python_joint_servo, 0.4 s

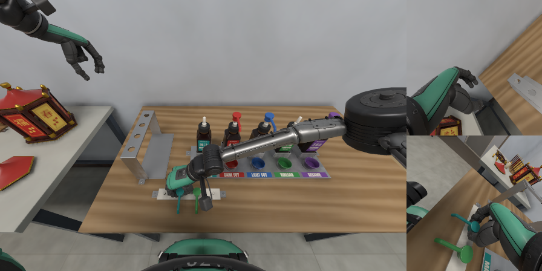R joints 93 25 -117 115 70 -29 7, 308 81 21, 0 1 -100, 0 100 1, 16, tips 15 31 123, 23 62 125, 6 62 125, -10 40 61, -21 40 55. L joints 126 65 -107 83 98 -65 6, 585 366 333, 0 -1 -100, -98 21 0, 39, tips 15 -20 125, 24 -74 125, 6 -74 125, -10 -40 66, -21 -39 60. Torso joints 267. Base. Head 0 41. Camera 127 0 520, 68 0 -73, 0 -100 0
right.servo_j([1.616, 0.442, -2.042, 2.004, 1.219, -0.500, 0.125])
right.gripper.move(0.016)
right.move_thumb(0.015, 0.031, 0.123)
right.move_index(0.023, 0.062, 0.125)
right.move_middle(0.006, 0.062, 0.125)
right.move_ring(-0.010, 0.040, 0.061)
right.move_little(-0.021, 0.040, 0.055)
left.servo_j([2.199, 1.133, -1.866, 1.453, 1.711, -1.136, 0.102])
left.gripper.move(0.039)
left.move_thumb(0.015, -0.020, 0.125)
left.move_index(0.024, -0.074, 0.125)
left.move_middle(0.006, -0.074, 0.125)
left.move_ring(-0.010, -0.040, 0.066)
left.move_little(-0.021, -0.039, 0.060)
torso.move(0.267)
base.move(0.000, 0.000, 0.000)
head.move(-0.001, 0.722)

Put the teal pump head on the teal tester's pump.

right.servo_j([1.737, 0.479, -1.993, 2.076, 1.376, -0.550, 0.080])
right.gripper.move(0.001)
right.move_thumb(0.016, 0.045, 0.119)
right.move_index(0.022, 0.055, 0.123)
right.move_middle(0.006, 0.054, 0.122)
right.move_ring(-0.010, 0.040, 0.058)
right.move_little(-0.021, 0.040, 0.053)
left.servo_j([2.200, 1.134, -1.866, 1.454, 1.711, -1.137, 0.103])
left.move_thumb(0.015, -0.020, 0.124)
left.move_middle(0.007, -0.074, 0.125)
